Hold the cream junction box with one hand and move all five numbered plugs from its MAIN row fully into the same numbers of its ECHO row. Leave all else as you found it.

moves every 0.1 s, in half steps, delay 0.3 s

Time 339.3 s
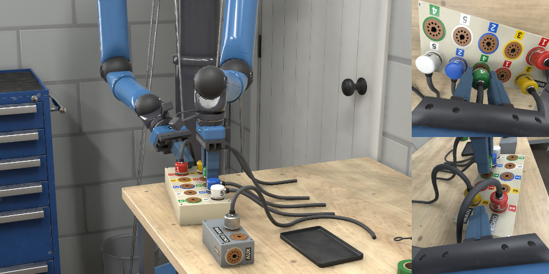C516 R491637673551550430419499441000e430595786 L504635642500600499475501597030e521588719

R495554510 L498506492
hold
hold
hold
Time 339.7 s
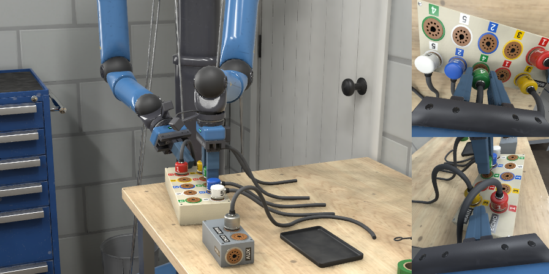C516 R491637673551550430419499441000e430595785 L504635642500600500475500597030e521588719

hold
L500494494
L500480494
L499464488500504500500
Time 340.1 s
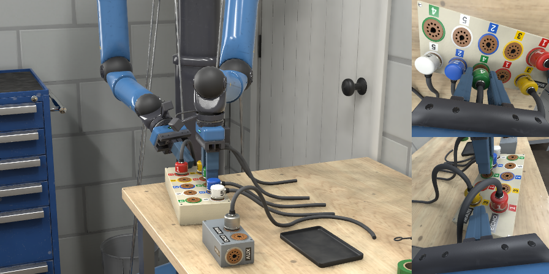C516 R491637673551550430419499441000e430595785 L504635642500600500475500597030e521588719

L495458478502512500500
L486470455502532500500
L479488437502550500500
L478498431500560498500
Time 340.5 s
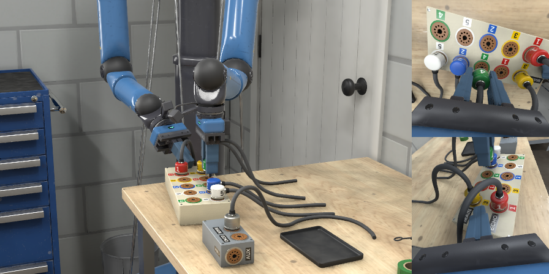C516 R491637673551550430419499441000e430595785 L504628640500600499480501598030e521586716

L478502431500564500500
L478506431500564500500
L478510433500562500500
L483524447500548500500
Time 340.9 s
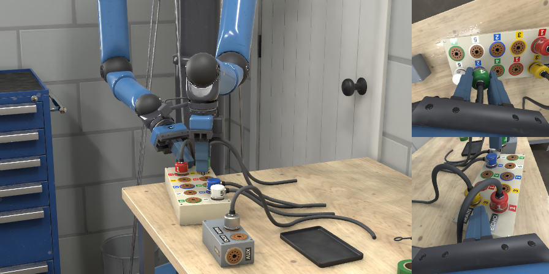C516 R491637673551550430419499441000e430595785 L499626627500600500522500597030e517579703

L488538461498532500500
L495540478498516502500
L499532490
L500520496500500500500
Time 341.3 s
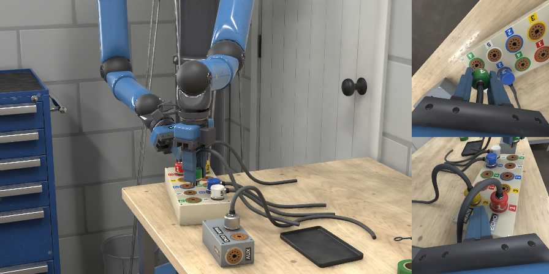C516 R491637673551550430419499441000e430595785 L495630616501600500556500583030e514570693

hold
hold
L500504494
hold
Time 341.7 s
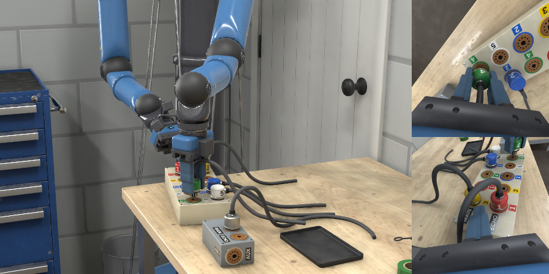C516 R491637673551550430419499441000e430595785 L495634616500600500558500582030e514570693

L500508494
L500512494
L500514494
L500516494
L500520494
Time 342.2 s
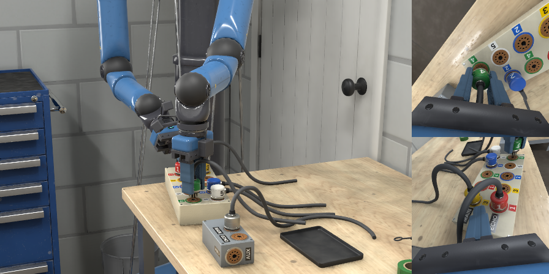C516 R491637673551550430419499441000e430595785 L495635616500600500557500582030e514570693

L502524494
hold
hold
hold
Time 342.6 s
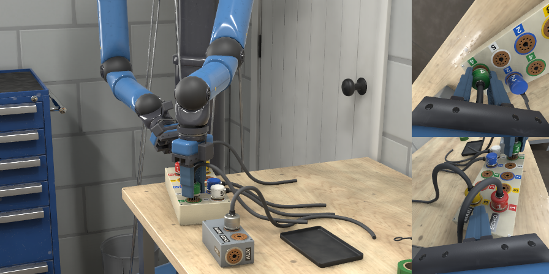C516 R491637673551550430419499441000e430595785 L495637616500600500558500582030e514569692

L500524494
L502534494500500500500
L502538496
L502544496
L502550496
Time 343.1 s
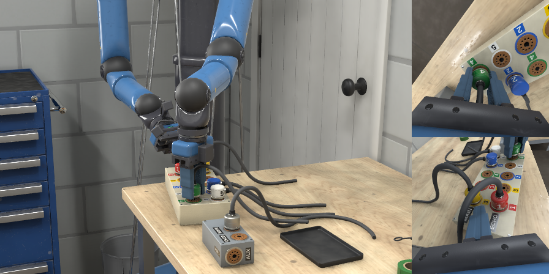C516 R491637673551550430419499441000e430595785 L495638616500600500558500581030e514569692

L502550498
L502548498
L502544498
L502532496
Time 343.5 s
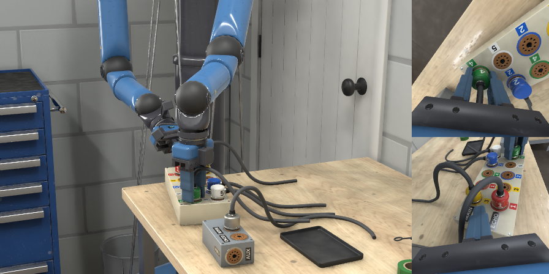C516 R491637674551550430419499441000e430595785 L495639616500600499558501581030e513568691

L502520494
L502508494
L500500494
L500498494
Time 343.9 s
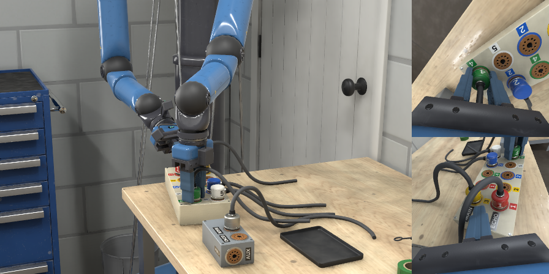C516 R491637673551550430419499441000e430595785 L495639616500600499558501581030e514569692

hold
R495552512
R495552510
L500504496
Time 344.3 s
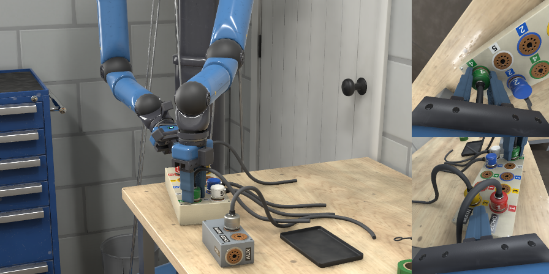C516 R491637672551550430419499441000e430595785 L495639616500600499558500581030e514570693

L500504496500500500500
hold
hold
hold
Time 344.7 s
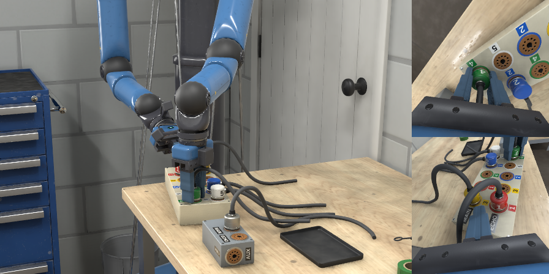C516 R491637673551550430419499441000e430595785 L495639616500600499558501581030e514570693

hold
hold
hold
L500504496500500500510
L500504496500500500506
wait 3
L500486494502500500500
L500458492
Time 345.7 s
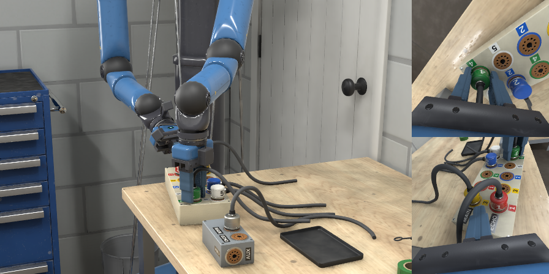C516 R491637673551550430419499441000e430595785 L495639616500600499558501581036e514570693

L502430492502494500500
L502414496502484500500
L513418511502462500500
L532434534502438500500
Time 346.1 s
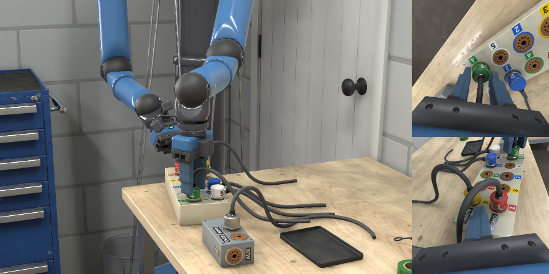C516 R491637673551550430419499441000e430595785 L495630616500600499557501582036e514570693

L547474553502424500500
L553518559502422500500
R497552510 L542552544502440500500
L521572519502466500500
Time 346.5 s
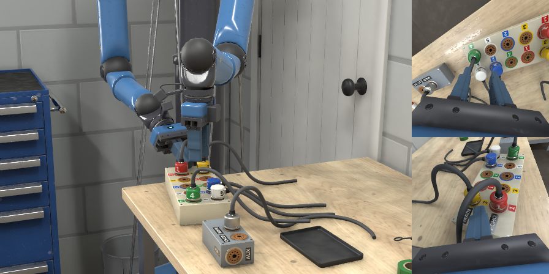C516 R491637673551550430419499441000e430595785 L501615623500600499519501598036e517576699

L506570502502486500500
L500554496
L498532494
L500514494
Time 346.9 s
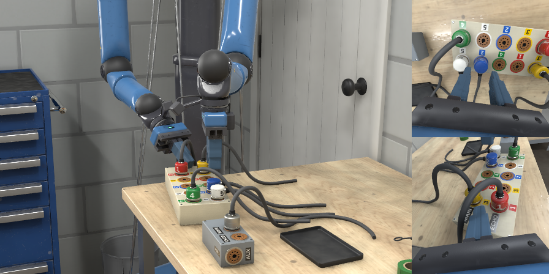C516 R491637673551550430419499441000e430595785 L507627630500600500489500599036e521582707

hold
hold
hold
hold
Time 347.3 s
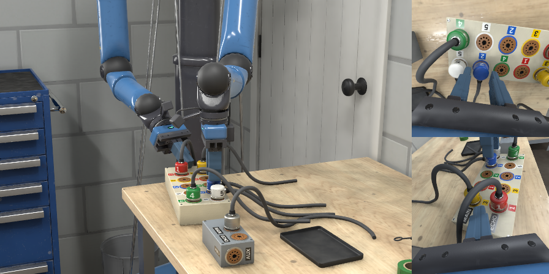C516 R491637673551550430419499441000e430595785 L506631630500600500489500599036e521582708

hold
L498504496
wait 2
L500506494
L500514494
L500524494
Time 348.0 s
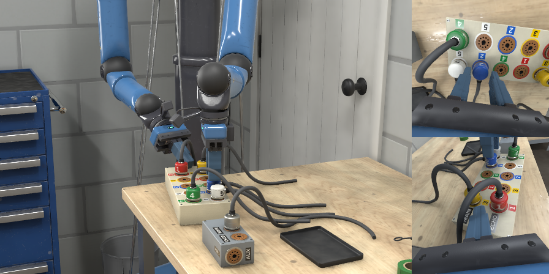C516 R491637673551550430419499441000e430595785 L506631630500600500489500599036e521582708

L500532494
L502536496
L502530496
L500522494
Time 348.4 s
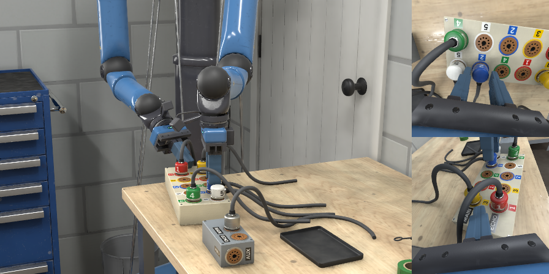C516 R491637673551550430419499441000e430595785 L506635630500600500489500599036e521582708

L498514494
hold
hold
hold
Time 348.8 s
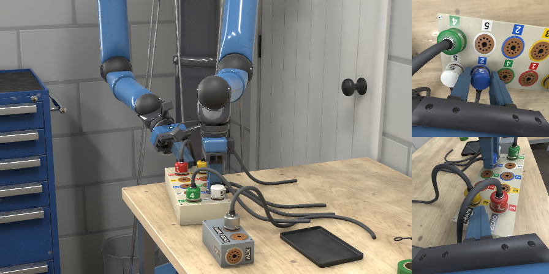C516 R491637673551550430419499441000e430595785 L506639630500600500489500599036e521583708

L500504494502500500479
hold
hold
hold
hold
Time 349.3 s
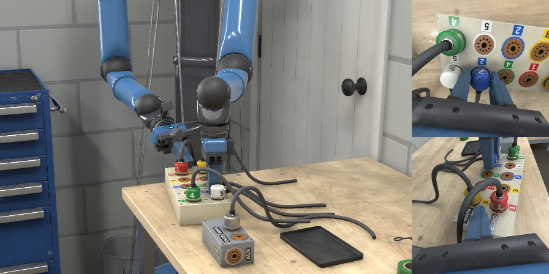C516 R491637673551550430419499441000e430595785 L506639630500600500489500599036e521582708

hold
L502502494500500506500
L502498494497500518500
L502498494500500506500
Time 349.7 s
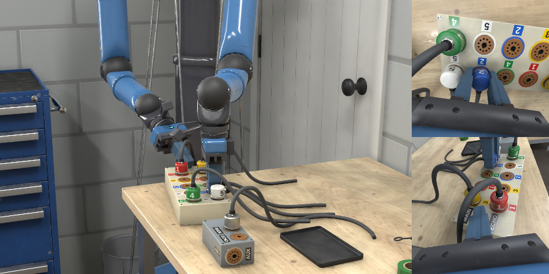C516 R491637673551550430419499441000e430595785 L506639630500600500489500599030e521582708

L500496494503500476500
L500494494
L502494494497500514500
hold
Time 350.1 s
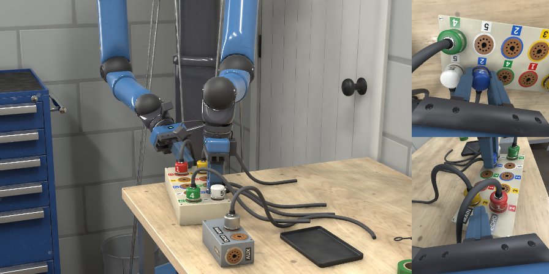C516 R491637673551550430419499441000e430595785 L506639630497600500489500599030e522583709

L500494494503498484500
L500494494503498480500
L500496494497500516500
L502494494497500520500
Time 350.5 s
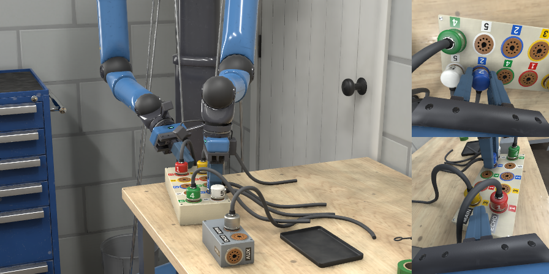C516 R491637673551550430419499441000e430595785 L506639630502600501489500599030e520582708

L500494494501500484500
L500494494503498480500
L500494494499500516500
L502494494497500520500
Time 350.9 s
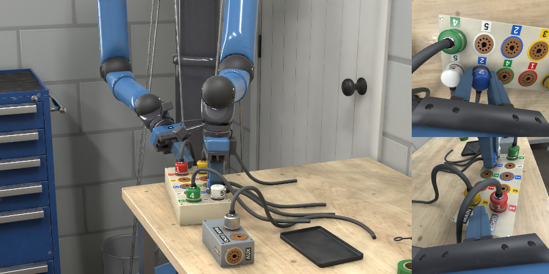C516 R491637673551550430419499441000e430595785 L506638630502600500489500599030e520582708

L500494494501500486500
hold
L500494494497500514500
hold
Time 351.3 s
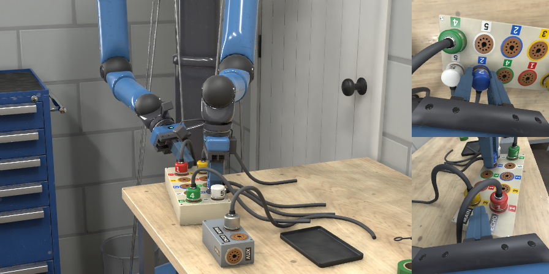C516 R491637673551550430419499441000e430595785 L506638630502600500489500599030e520582708

L500494494501500486500
L500494494503498480500
L500494494499500514500
L502496494497500520500
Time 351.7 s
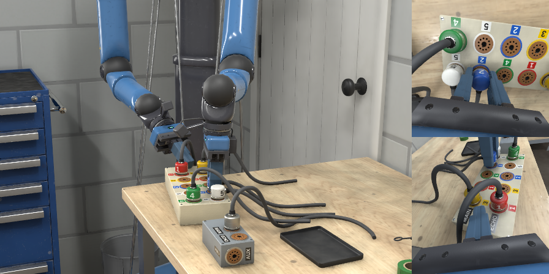C516 R491637673551550430419499441000e430595785 L506638630501600500489500599030e520582708

L500502496501500486500
R498552508 L500504496505500474500
L498504496502500498500
L498502494499500514500
